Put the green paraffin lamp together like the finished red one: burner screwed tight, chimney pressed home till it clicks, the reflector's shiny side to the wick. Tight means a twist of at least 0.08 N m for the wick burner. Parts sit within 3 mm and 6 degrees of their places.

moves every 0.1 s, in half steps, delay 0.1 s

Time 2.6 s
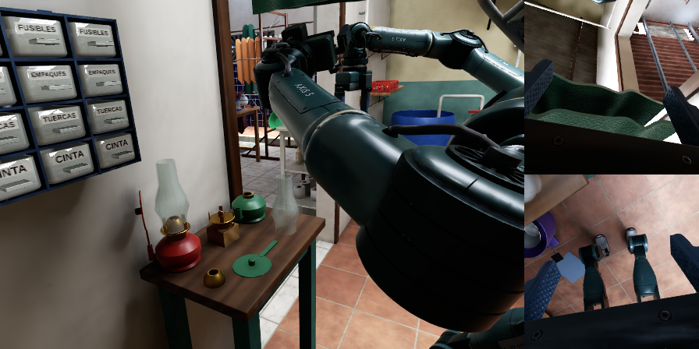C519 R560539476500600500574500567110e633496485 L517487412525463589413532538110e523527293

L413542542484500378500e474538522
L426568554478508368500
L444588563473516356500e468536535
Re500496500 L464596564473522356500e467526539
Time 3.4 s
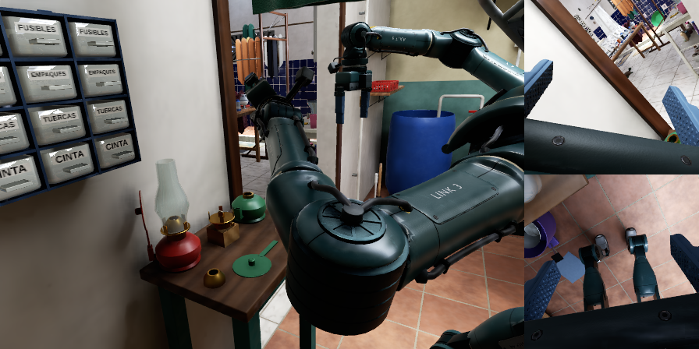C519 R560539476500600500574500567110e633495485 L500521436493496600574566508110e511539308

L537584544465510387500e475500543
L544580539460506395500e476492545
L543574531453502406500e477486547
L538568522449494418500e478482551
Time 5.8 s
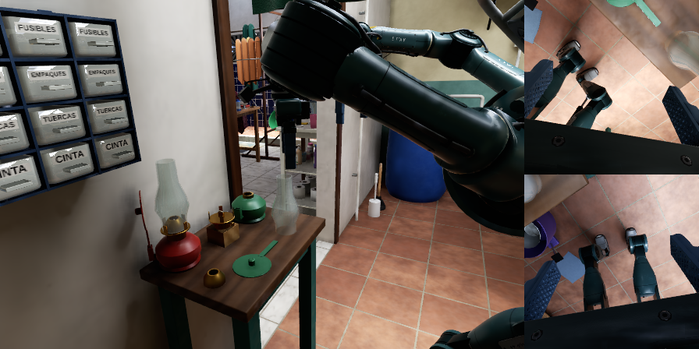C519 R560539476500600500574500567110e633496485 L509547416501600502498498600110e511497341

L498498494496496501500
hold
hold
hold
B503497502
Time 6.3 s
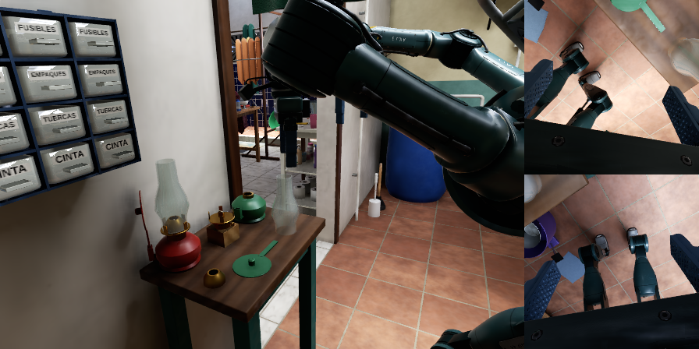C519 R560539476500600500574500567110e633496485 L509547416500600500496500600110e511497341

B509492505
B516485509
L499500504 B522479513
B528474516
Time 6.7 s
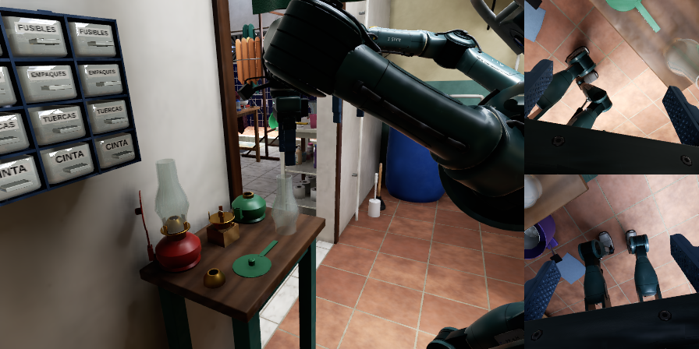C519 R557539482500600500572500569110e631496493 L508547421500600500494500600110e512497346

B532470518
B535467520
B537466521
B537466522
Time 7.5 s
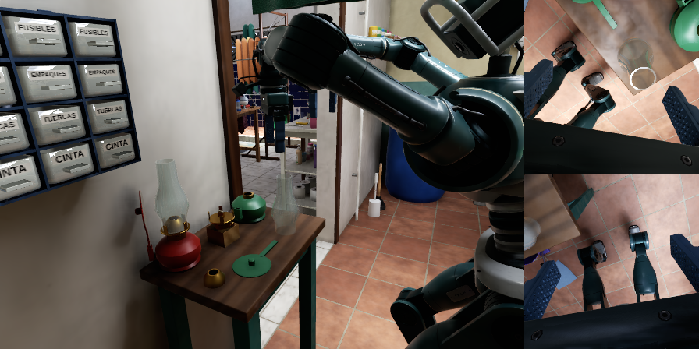C519 R544539514500600500564500577110e615496532 L502547447500600500482500598110e515497373

B519482511
B512488507
B506495503
hold
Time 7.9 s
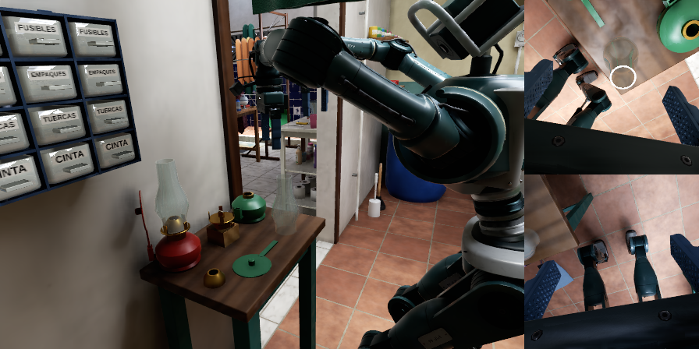C519 R540539520500600500562500579110e611496540 L501547452500600500480500598110e515497379

hold
hold
hold
hold
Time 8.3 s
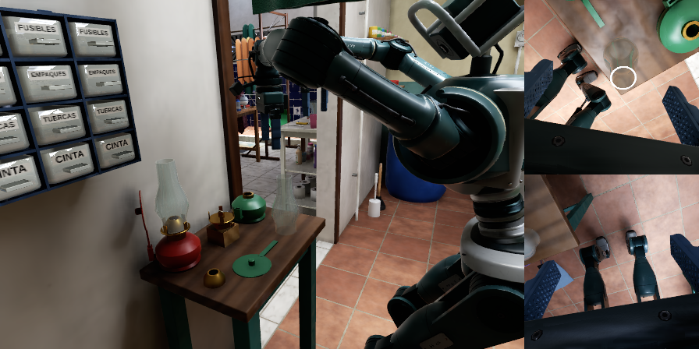C519 R540539519500600500562500579110e611496540 L501547452500600500480500598110e515497378

hold
L480516500500500500482
L457536500
L438552497
L428560497502500500500
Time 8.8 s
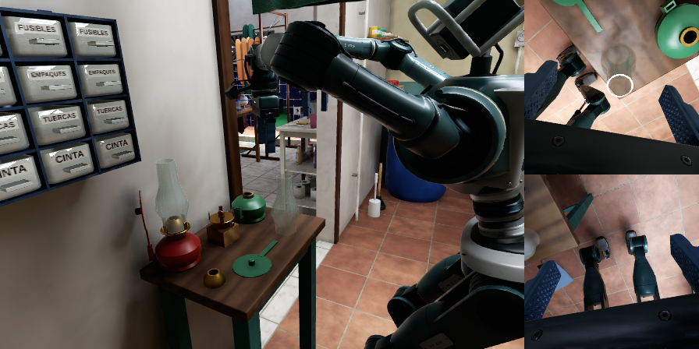C519 R540539519500600500562500579110e611496540 L495552452500600500480500598093e512500379

L422564498
L420566498502498500500
L420564498e484526525
L424562498502500500500e485528527
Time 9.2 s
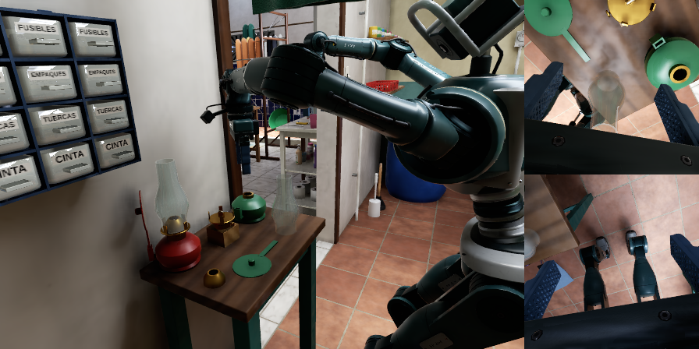C519 R540539519500600500562500579110e611496540 L478566451501600501479499598092e508507384

L435552500e482540524
L449542499e485540517
L471524499
hold
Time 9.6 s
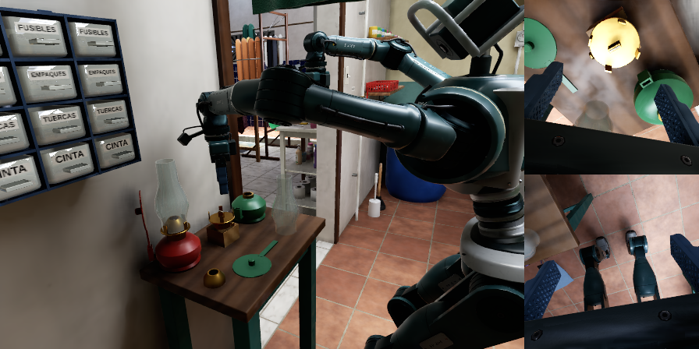C519 R540539519500600500562500579110e611496540 L465576451501600502479499598092e505514388

hold
hold
L498524500
L498548500500502500500
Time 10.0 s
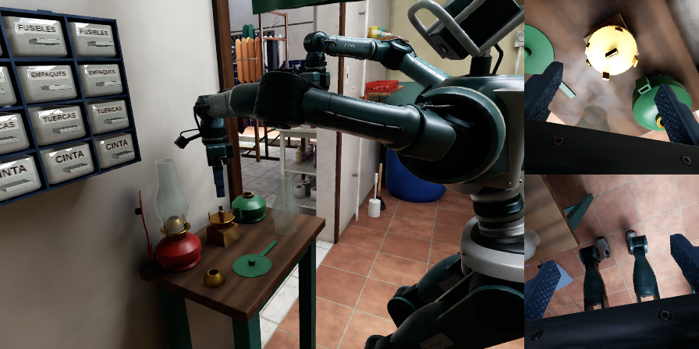C519 R540539519500600500562500579110e611496540 L464577451500600502479498598092e505515388

L500564498500504500500
L500568498500506500500
L500564500
L500556500500502502500e495518507
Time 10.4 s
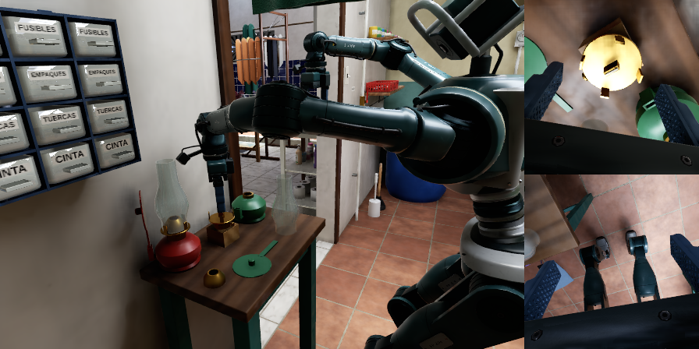C519 R540539519500600500562500579110e611496540 L464591450501600501482499598092e504521389

L500542500e497512505
L500528500e498510502
L500514500e498506502
hold
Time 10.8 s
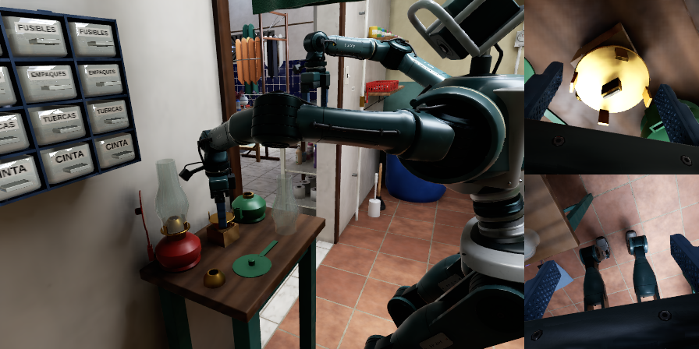C519 R540539519500600500562500579110e611496540 L464599451500600501482499598092e503523389

hold
L500500500502500500468
hold
hold
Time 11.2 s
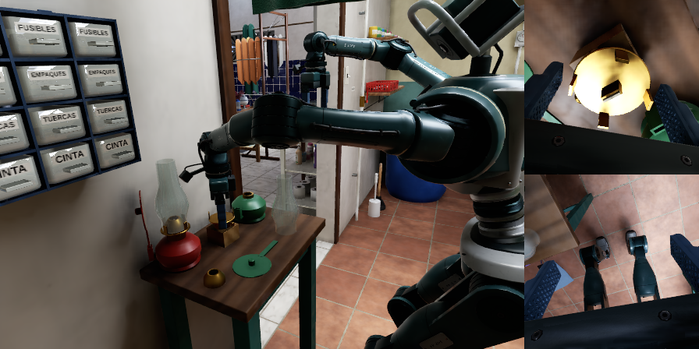C519 R540539519500600500562500579110e611496540 L464599451500600502482498598086e503523389

hold
hold
hold
hold
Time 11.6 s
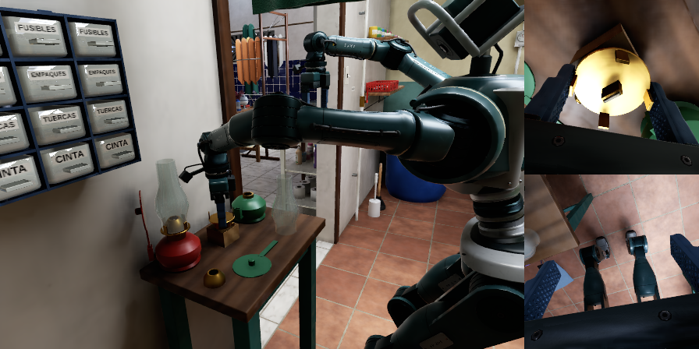C519 R540539519500600500562500579110e611496540 L464599451500600502482498598071e503523389

hold
L500470500
L500440500
L500412502
L500400502e508458501
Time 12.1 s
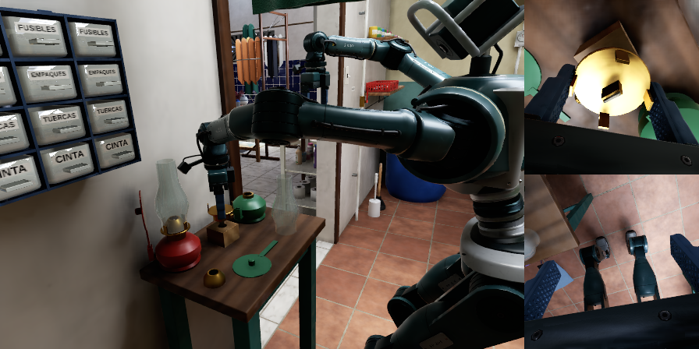C519 R540539519500600500562500579110e611496540 L464588451500600503483497598071e504519387

L504406511498494500500e510456510
L511426524498488500500e508466521
L518456543500478500500e504478532
L523480561500470500500e502486546
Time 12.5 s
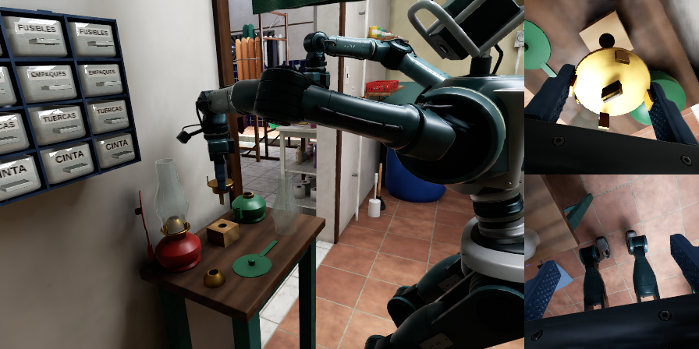C519 R540539519500600500562500579110e611496540 L466572456500600502474498596071e506512391

L531500571500466500500e501490559
L534506577500464500500
L534508577500464500500
L532508573500464500500
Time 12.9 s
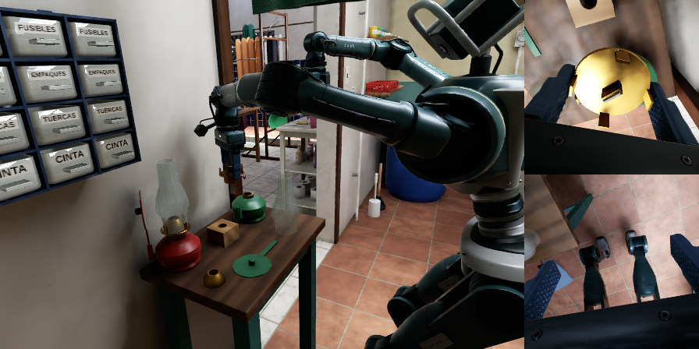C519 R540539519500600500562500579110e611496540 L473573472500600501449499586071e507511404

L528506564500468500500
L522504551502476500500
L511502528502486500500
hold
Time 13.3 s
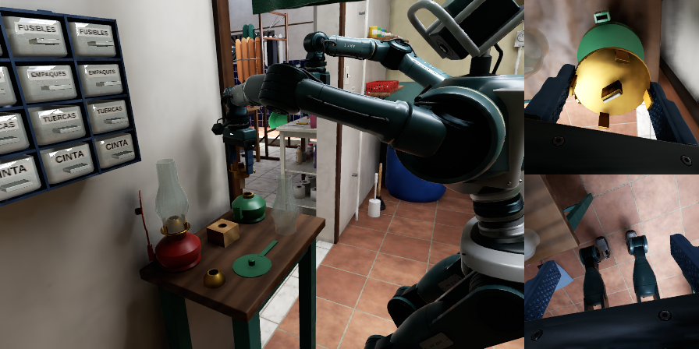C519 R540539520500600500562500579110e611496540 L478574483501600502434499575071e508512414

L500500500
hold
L502502502
L512514510
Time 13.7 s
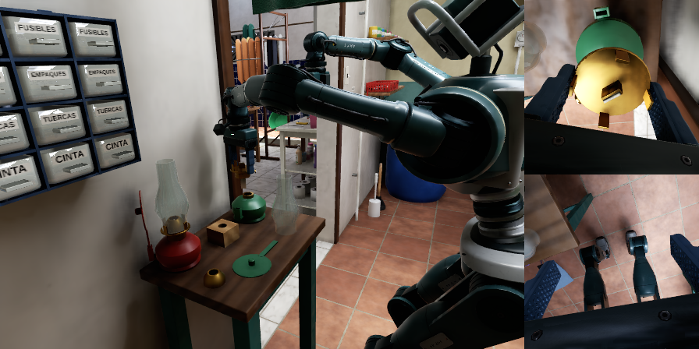C519 R540539519500600500562500579110e611496540 L478574483501600502434499575071e508512414

L521530516500500502500e502502512
L518546511505500505500e498504498
L508554501510500508500
L501552496512500510500
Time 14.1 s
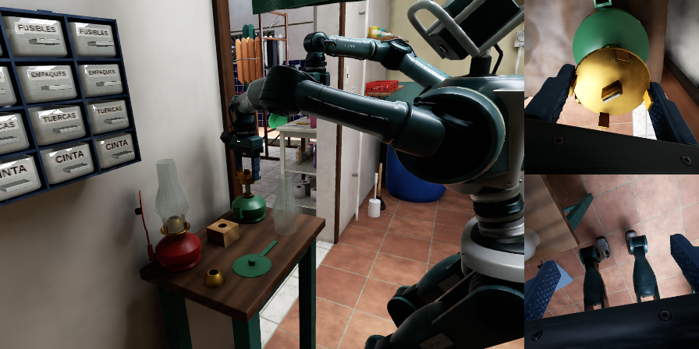C519 R540539520500600500562500579110e611496540 L482583485497600505434494575071e507513413

L501542496512500510500
L504526497
L502512500
L498506502
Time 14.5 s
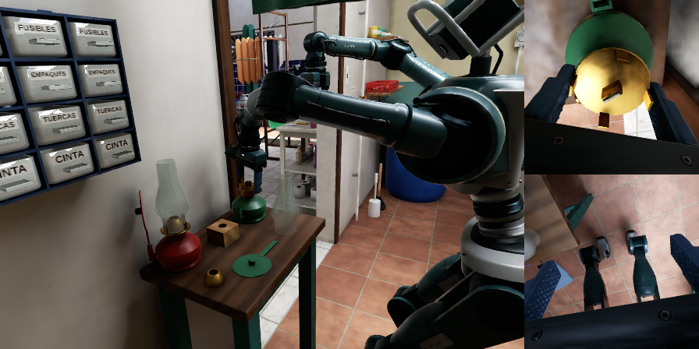C519 R540539519500600500562500579110e611496540 L482589484493599510434487574071e506515409

L497504505497502496500
L497504505491500494500
L498504502488500490500
L500504502490500490500
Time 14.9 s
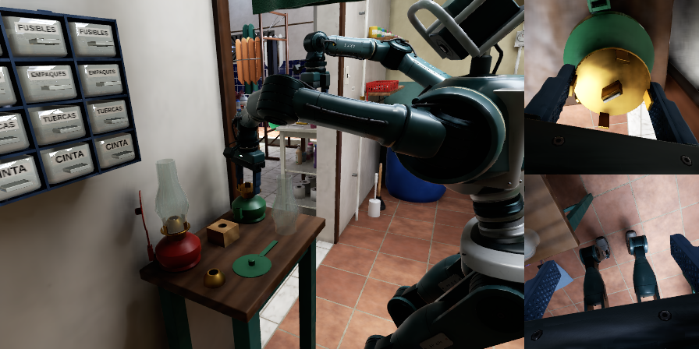C519 R540539520500600500562500579110e611496540 L481591485497600505434494575071e507517414

L500504500493500493500
hold
hold
L500502500498546500500e500502502
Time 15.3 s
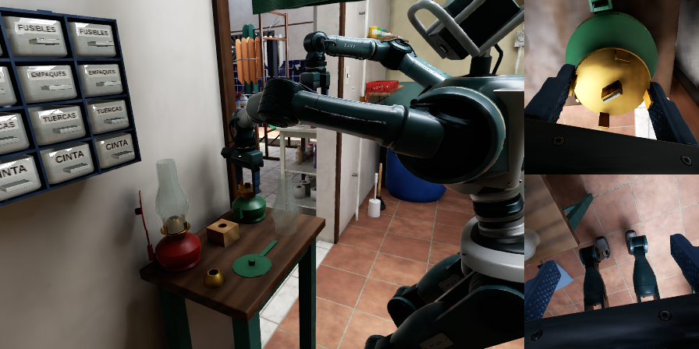C519 R540539519500600500562500579110e611496540 L481591485500600502434498575071e507518416

L500504500498590500500
L500504500498606498500
L500504500498608498500e498512500
L500504500498610500500
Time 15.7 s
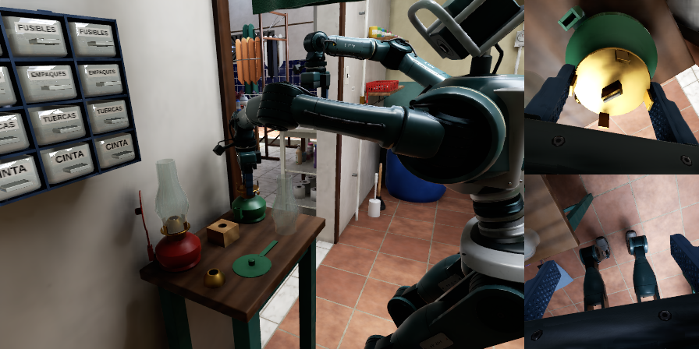C519 R540539519500600500562500579110e611496540 L481591485500600502501498600071e506520415

L500504500498610500500
L500504500498608500500e498510500
L500504500498608500500
L500504500498610500500e498508502
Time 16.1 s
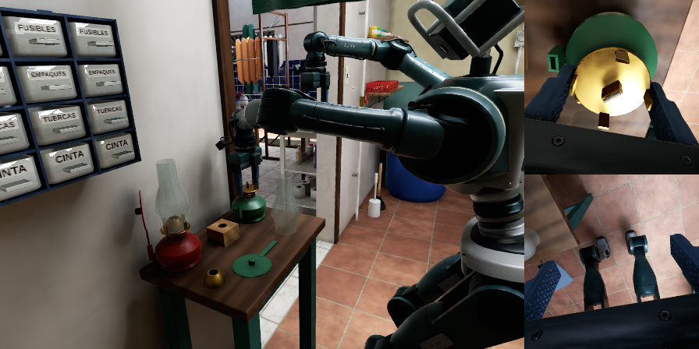C519 R540539519500600500562500579110e611496540 L481591485500600502573498568071e506523415

L500504500498610500500
L500504502498608500500
L500504502498608500500e500508502
L500504502500610500500
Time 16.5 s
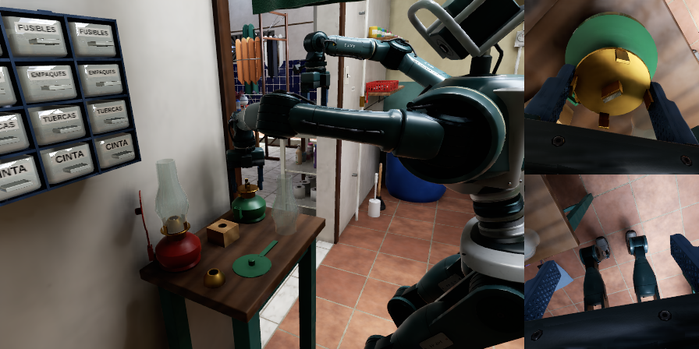C519 R540539519500600500562500579110e611496540 L481591485501600502600499494071e505525415

L500504502500608502500
L500504500500608502500e499502496
L500504500500604502500
L500504500500582502500
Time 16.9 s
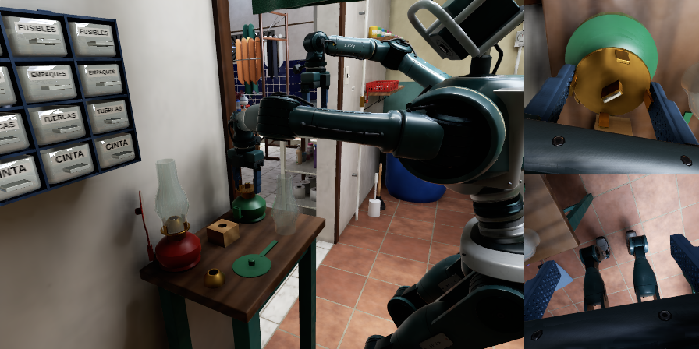C519 R540539519500600500562500579110e611496540 L481591485501600502565501424071e505526415

L500504500500554500521
L500504500500528500500
hold
L500500500
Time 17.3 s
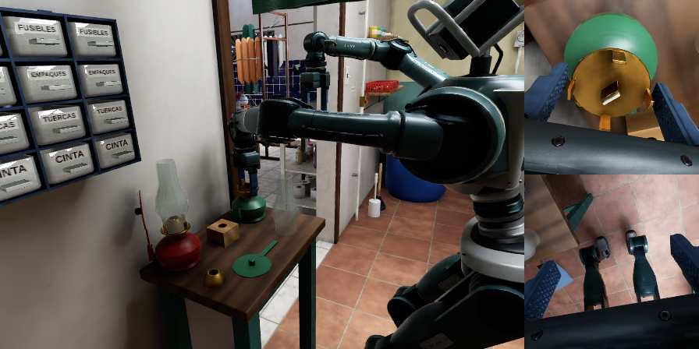C519 R540539519500600500562500579110e611496540 L481592485501600501544501410092e505527415

L500500500500492502500
L500500500500454500500
L500498500500414500500e502490500
L500500500500394500500
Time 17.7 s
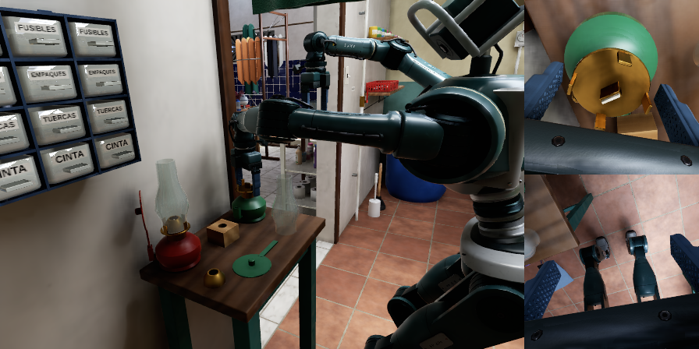C519 R540539519500600500562500579110e611496540 L481592485500600501570501429092e505526414

L500498500500390500500e502488502
L500500500500390500500
L500498500500390500500
L500500500500390500500e502492502
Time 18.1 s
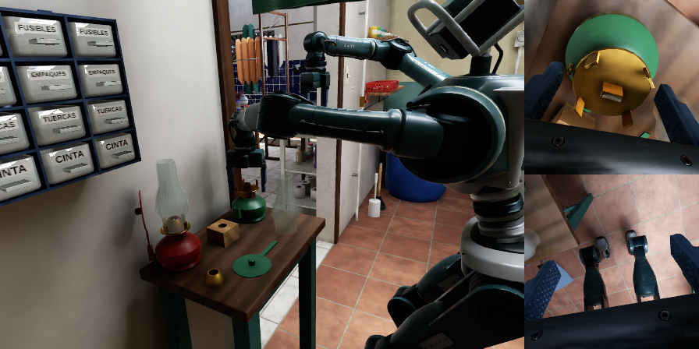C519 R540539519500600500562500579110e611495540 L481592485500600501600500503092e505525415

L500500498500390500500
L500498500500390500500e503488504
L502500500500390500500
L500500500500392500500
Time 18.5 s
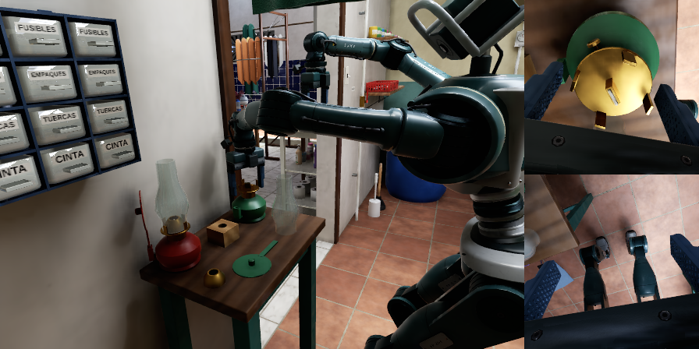C519 R540539519500600500562500579110e611496540 L481592485500600501566499575092e506523415

L500500500500392500500e504488499
L500498500500390500500
L500498500500390500500e505486503
L500500500500390500500
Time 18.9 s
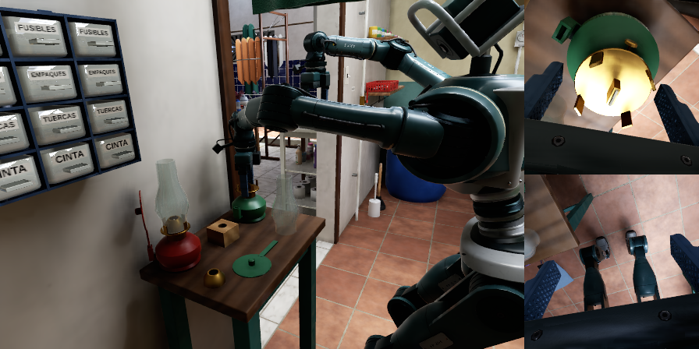C519 R540539519500600500562500579110e611496540 L481591485501600501491499600092e506520416

L500500500500398502500
L500500500500436500500
L500500498500476500500
L500500500
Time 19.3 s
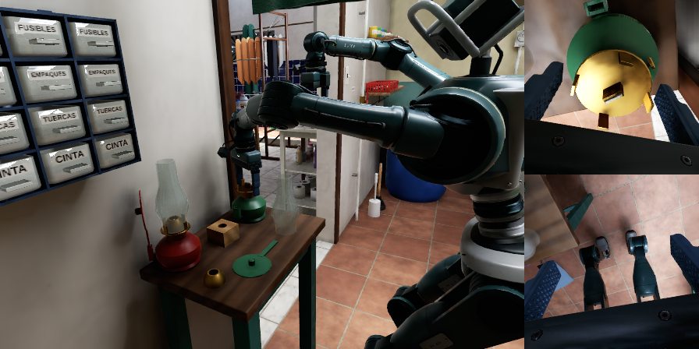C519 R540539519500600500562500579110e611496540 L481591485500600502445499583092e507519416

hold
L500500500500502500488
L500500502
L499500504500500500471
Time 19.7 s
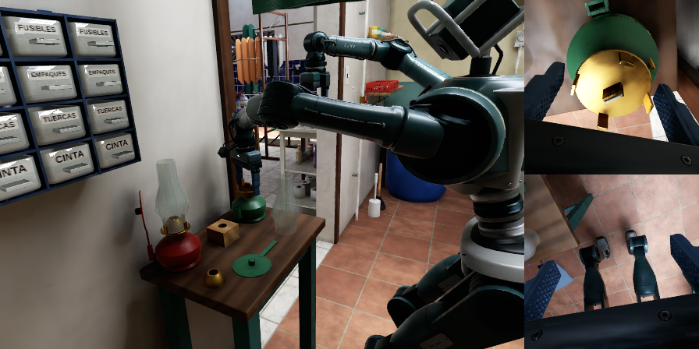C519 R540539519500600500562500579110e611496540 L481591485500600502445499584080e507519416

hold
hold
hold
L500500500500506500500e502492502
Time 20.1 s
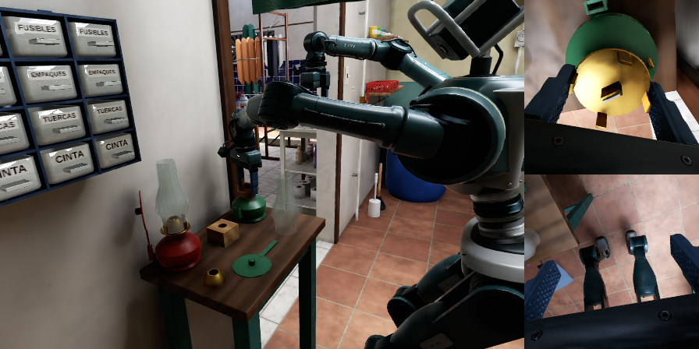C519 R540539519500600500562500579110e611496540 L481591486500600501445499584070e507520417

L500502502500542500500e500498502
L500506502500582500500
L500506500500600500500
L500506500500604500500e497512494
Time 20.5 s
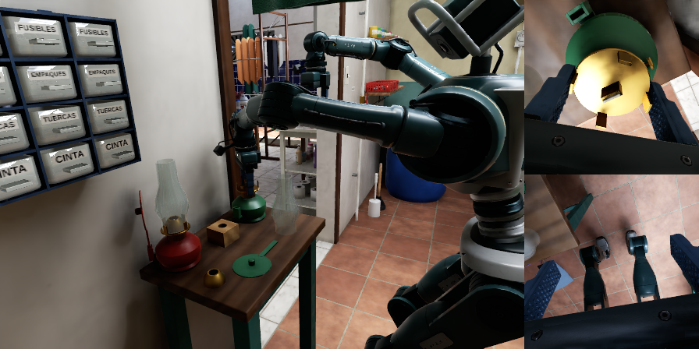C519 R540539519500600500562500579110e611495540 L481591486500600502492498600070e506521416

L500506500500604500500
L500506500500604500500
L500506500500604500500e498508498
L500506500500604500500
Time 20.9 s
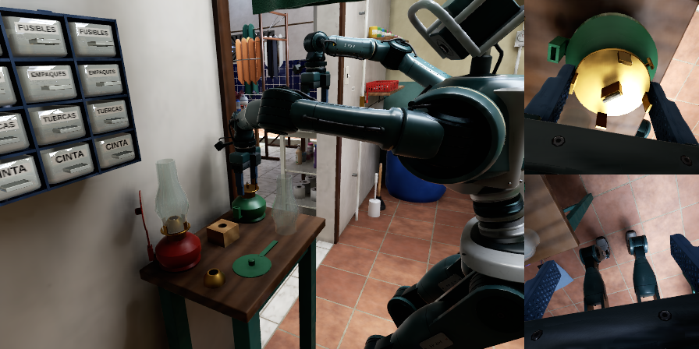C519 R540539519500600500562500579110e611496540 L481591486500600502563499577070e506522416

L500506500500604500500
L500506500500604500500e498510498
L500506500498604500500
L500506500498604500500
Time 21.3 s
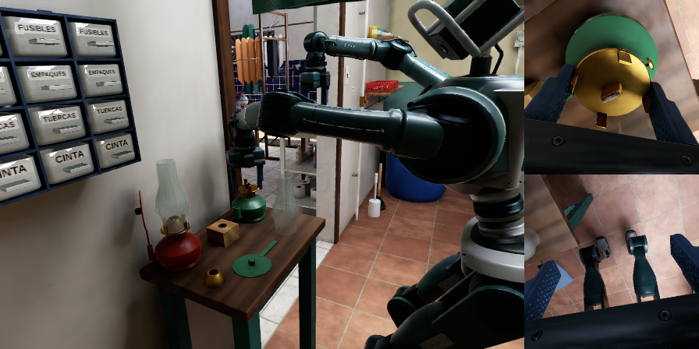C519 R540539519500600500562500579110e611496540 L481591486500600502599500511070e506524415

L500506500500604500500e498508498
L500506500500604500500
L500506500500604500500
L500504500500598500500e500504498
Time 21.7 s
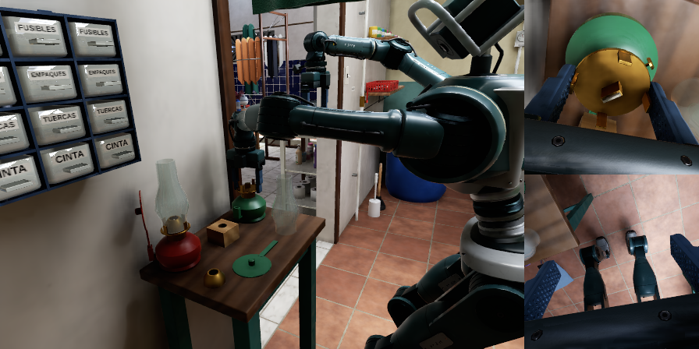C519 R540539519500600500562500579110e611495540 L481592486500600502579501439070e505526415

L500504500500578500500
L500504500500552500521
L500504500500526500500
hold
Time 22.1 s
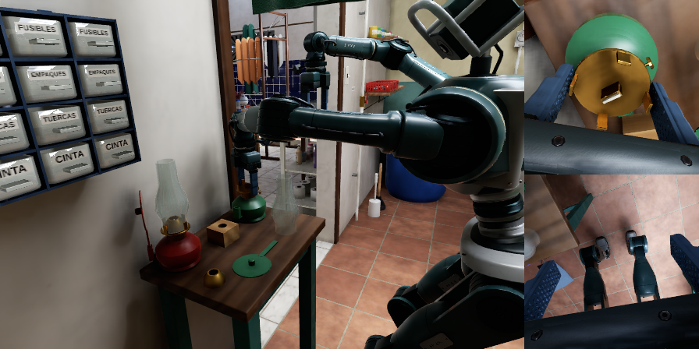C519 R540539519500600500562500579110e611496540 L481592486501600502547501412083e505527415

hold
L500500500500494500500
L500500500500456500500
L500500500500414500500
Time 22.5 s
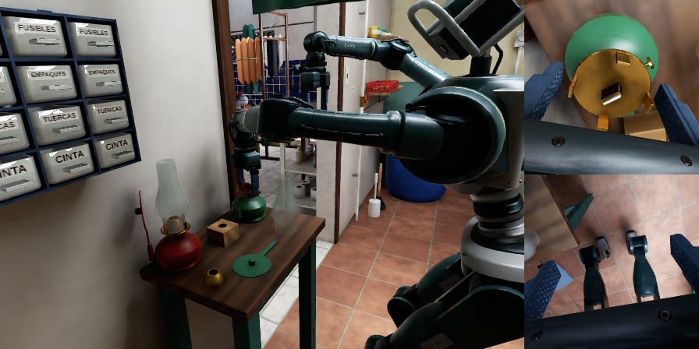C519 R540539519500600500562500579110e611496540 L481592486500600502558501419091e505527415

L500500500500396500500e502488502
L500500500500392500500
L500498500500392500500
L500500500500392500500e502492502
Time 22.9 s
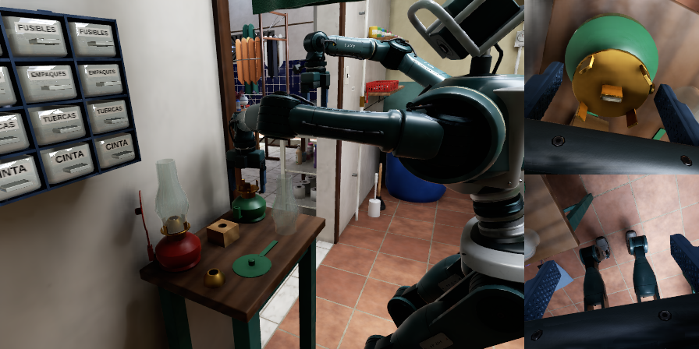C519 R540539519500600500562500579110e611496540 L481592486500600502599500484091e505525415

L500500500500392500500
L500498500500392500500
L500498500500394500500e502490502
L500500500500392500500
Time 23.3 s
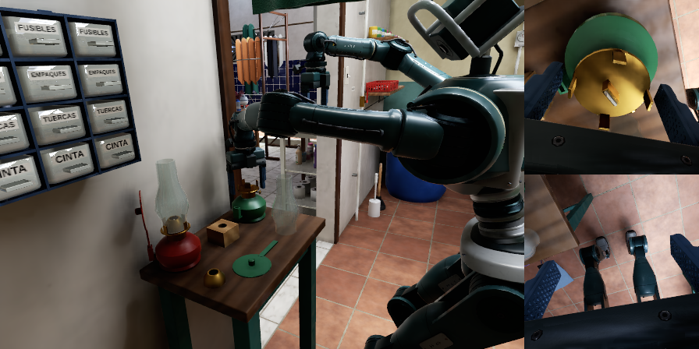C519 R540539519500600500562500579110e611496540 L481592486500600502580499560091e506523416

L500500500500392500500e503488506
L500500500500392500500
L500498500500394500500
L500500498500392500500e504488499
